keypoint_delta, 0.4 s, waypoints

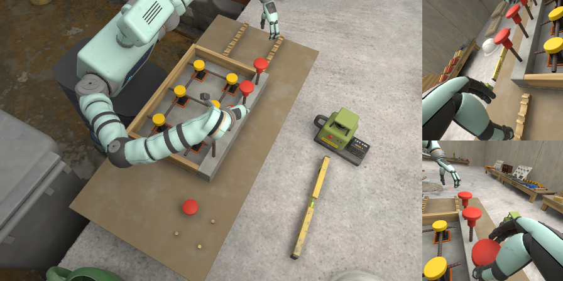R 67 828 551, -18 83 53, 96 3 29, 51, tips 12 8 105, 18 71 105, 3 71 106. L 224 854 947, 0 100 0, -45 0 89, 54, tips 13 -6 104, 17 -73 105, 4 -73 105. Base. Camera 1217, 0 88 47, 100 0 0

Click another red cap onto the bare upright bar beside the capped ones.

R499482503491505491512505497t500494500i500506500m500506500 L500500500498500504502500496t500500500i500500500m500500500 B500500500
